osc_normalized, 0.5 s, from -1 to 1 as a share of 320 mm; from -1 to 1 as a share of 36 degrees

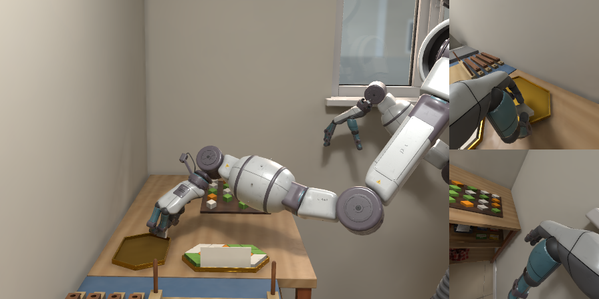R 528 -315 1003, 0 -1 -100, 100 0 0, 119, tips 21 -14 152, 30 130 154, 6 130 155. L 720 610 860, 37 1 -93, 5 -100 0, 13, tips 24 -34 133, 26 -80 135, 9 -55 79. Base. Camera -196 1636 1384, 55 -81 -20, -83 -56 1

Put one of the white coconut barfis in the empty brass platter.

[0.000, 0.000, 0.000, 0.000, 0.000, 0.000, -1.00, 0.000, 0.000, 0.000, 0.000, 0.000, 0.000, 0.000, 0.000, 0.000, -0.005, -0.006, -0.044, -0.003, -0.007, 0.028, 1.00, 0.000, 0.000, 0.000, 0.000, 0.000, 0.000, 0.000, 0.000, 0.000, 0.000, 0.000, 0.000]
